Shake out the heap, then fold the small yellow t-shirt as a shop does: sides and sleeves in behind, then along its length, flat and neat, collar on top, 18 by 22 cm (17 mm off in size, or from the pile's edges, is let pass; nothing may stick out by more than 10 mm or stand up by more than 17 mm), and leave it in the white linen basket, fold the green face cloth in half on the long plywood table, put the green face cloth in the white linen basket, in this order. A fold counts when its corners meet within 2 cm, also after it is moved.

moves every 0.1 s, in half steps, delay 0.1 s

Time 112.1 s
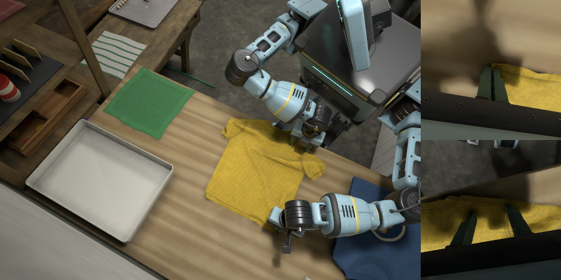C562 R598746375500600500588500453053e533673412 L569745296500600501412500548003e645685301

L491494482
L491496484
L494498490
hold
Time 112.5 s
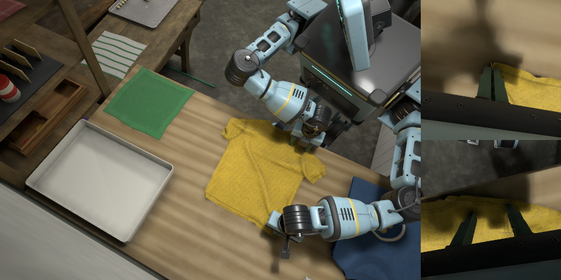C562 R598746375500600500588500453053e533673412 L567744292500600501412500548003e643685302

hold
hold
hold
hold
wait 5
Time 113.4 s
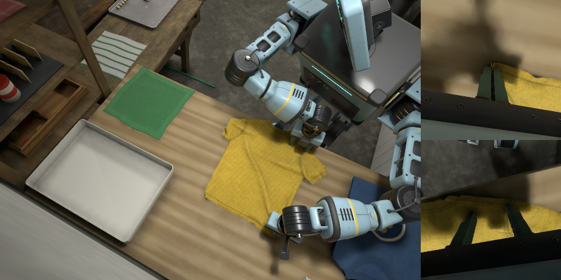C562 R598746375500600500588500453053e533673412 L567744292500600500412500548003e643685302

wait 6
R504488496500500498497
R508470494498500496500
R510462490498500496500
R513464485498502496496
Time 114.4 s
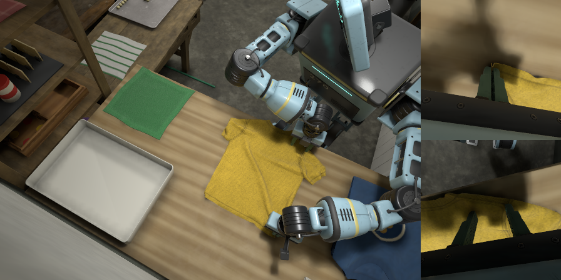C562 R599743374502600499588498453050e532672412 L567744292500600501412500548003e643685302

R523476477500508494500
R531490467502514490496
R540496454504518490500
R548496446504518490496e543510466
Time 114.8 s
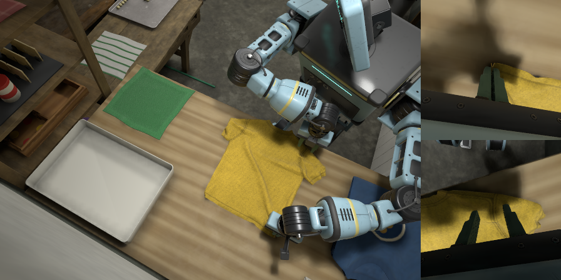C562 R603738369506600498585494448042e535671410 L567744292500600500412500548003e643685302

R551496440502518490500e547510466
R551498440502518490496e547516468
R546500448502518490500e543518472
R538500458502516490500e531526481
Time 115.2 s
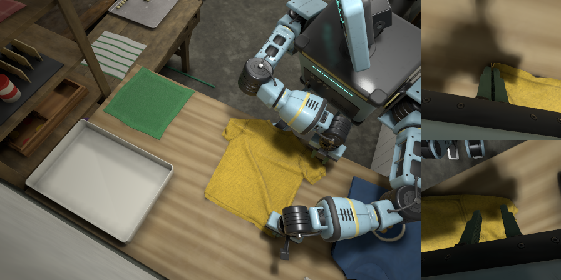C562 R614737357514599500576489436034e545674403 L567744292500600500412500548003e642685302

R521498475500510492500
hold
hold
R500500500
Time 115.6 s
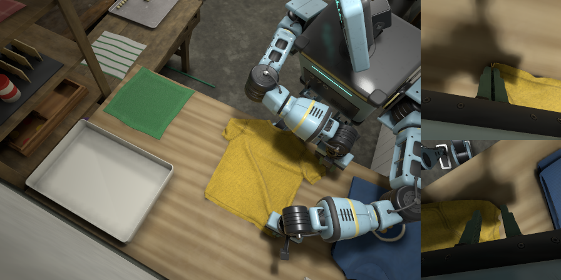C562 R618737351519598499571486431034e549678400 L567744292500600500412500548003e643685302

hold
hold
R502510500498494502500e504520498 L500500500
R506524498498486502500e510538496
R508532496498484500500e514538493
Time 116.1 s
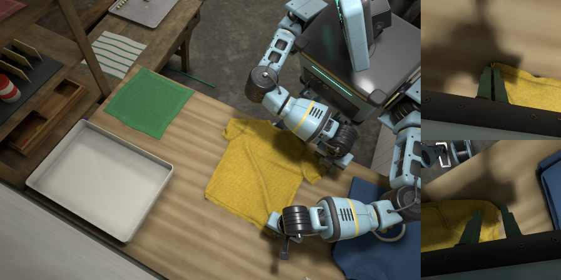C562 R619738351518598499573486433034e549679400 L567744292500600500412500548003e643685302

R506532496498484500500e510536498
R504528498e506536500
R502522500e504532502
R500514500e502520502
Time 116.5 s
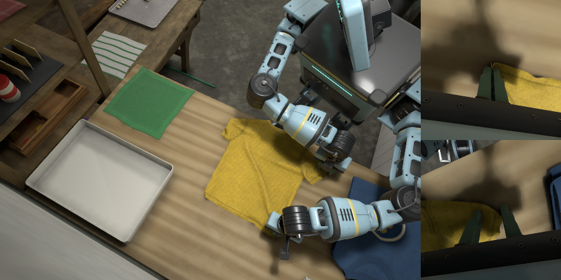C562 R620745350518598500579485440034e551687400 L567744292500600500412500548003e643685302

hold
hold
R500508500500498500500
hold
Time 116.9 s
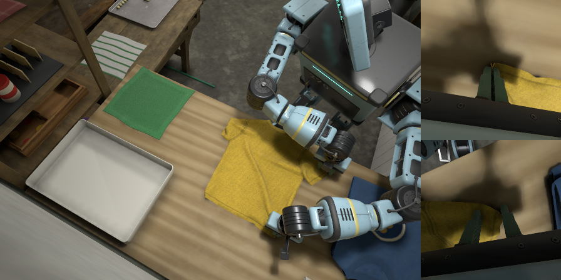C562 R620745350518598500579486440034e551689400 L567744292500600500412500548003e642685302

hold
R496508502500502500492
R494508504500502500484
R492508504500500498500
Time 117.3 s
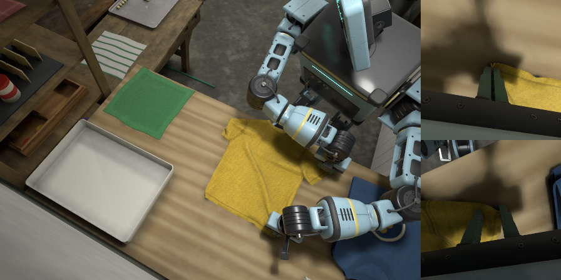C562 R619745351517599500579487440023e551689400 L567744292500600500412500548003e642685302

R494506504500500498494
R494508504
R496506504500500500496
R494506504
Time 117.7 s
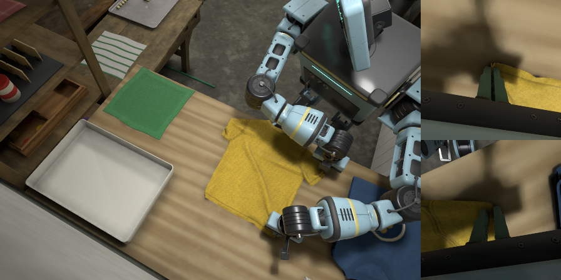C562 R618746352517598500579486440006e550690401 L567744292500600500412500548003e643685302

R496506504500500498495
R494506504
hold
R496506502
